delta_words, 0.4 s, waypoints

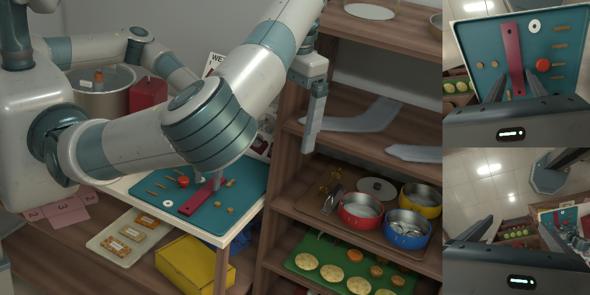R 154 516 899, 0 100 0, -60 0 80, 128. L 25 967 1335, 0 100 0, -86 0 50, 54. Base. Camera 1012, 4 53 85, 100 -7 0

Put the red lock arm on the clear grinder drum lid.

R right 0 L down 25 tipaway 0 B500500500
